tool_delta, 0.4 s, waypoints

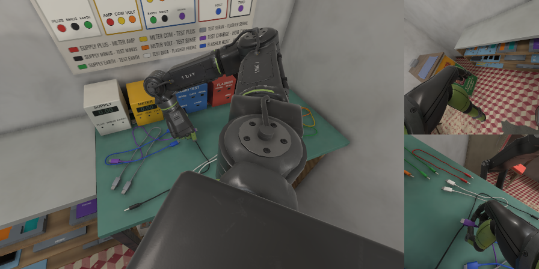R -44 531 459, 14 93 34, 46 24 -86, 4, tips 18 33 106, 19 59 108, 7 45 62, -10 43 55, -22 42 50. L -414 315 -255, 0 100 0, 92 0 -39, 96, tips 15 12 123, 21 -106 124, 4 -106 125, -13 -107 122, -28 -104 102. Base. Head -67 50. Camera 573, 0 76 65, 100 0 0

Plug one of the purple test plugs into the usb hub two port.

R585499524504499453496t501514492i503485490m500500501r500501500l500500501 L500500500 B500500500
